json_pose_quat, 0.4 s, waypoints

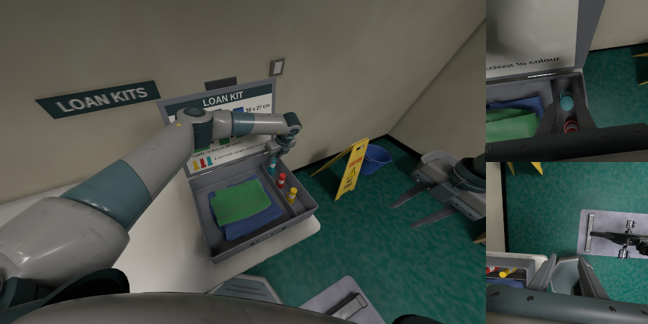R 382 -436 267, 0 0 -100, -89 -45 0, 50. L 690 -77 104, 17 10 -98, 53 -85 0, 29. Base. Head 7 49. Camera 133 6 717, 65 8 -75, 12 -99 0
{"right": {"position": [0.382, -0.436, 0.267], "rotation": [0.000, 0.852, -0.524, -0.001], "gripper": 0.050}, "left": {"position": [0.690, -0.077, 0.104], "rotation": [0.027, -0.957, -0.273, -0.098], "gripper": 0.029}, "base": [0.000, 0.000, 0.000], "head": [0.121, 0.851]}

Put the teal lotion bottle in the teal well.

{"left": {"position": [0.689, -0.077, 0.085], "rotation": [0.026, -0.957, -0.273, -0.098], "gripper": 0.023}, "head": [0.121, 0.850]}
